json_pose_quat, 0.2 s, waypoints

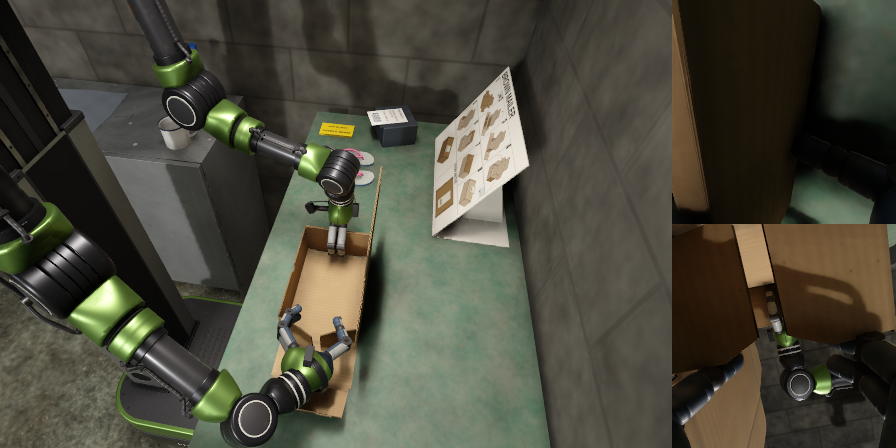R 471 -122 90, -5 97 -23, -99 -3 11, 62, tips 0 -40 141, 12 39 143, -12 40 142. L 474 104 11, 2 -42 -91, 0 91 -42, 6, tips 0 13 125, 12 -10 129, -12 -10 129. Base. Camera 577 -500 804, -12 65 -75, 99 17 0
{"right": {"position": [0.471, -0.122, 0.090], "rotation": [0.400, -0.537, 0.571, 0.475], "gripper": 0.062, "thumb": [0.000, -0.040, 0.141], "index": [0.012, 0.039, 0.143], "middle": [-0.012, 0.040, 0.142]}, "left": {"position": [0.474, 0.104, 0.011], "rotation": [0.008, 0.000, 0.976, -0.217], "gripper": 0.006, "thumb": [0.000, 0.013, 0.125], "index": [0.012, -0.010, 0.129], "middle": [-0.012, -0.010, 0.129]}, "base": [0.000, 0.000, 0.000]}

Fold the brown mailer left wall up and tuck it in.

{"right": {"position": [0.471, -0.121, 0.083], "rotation": [0.395, -0.533, 0.575, 0.479], "gripper": 0.064, "thumb": [0.000, -0.041, 0.141], "index": [0.012, 0.040, 0.143]}, "left": {"position": [0.473, 0.102, -0.003], "rotation": [-0.001, 0.003, 0.974, -0.227], "gripper": 0.000, "thumb": [0.000, 0.011, 0.127], "index": [0.012, -0.008, 0.129], "middle": [-0.012, -0.008, 0.129]}, "base": [0.000, 0.001, 0.000]}
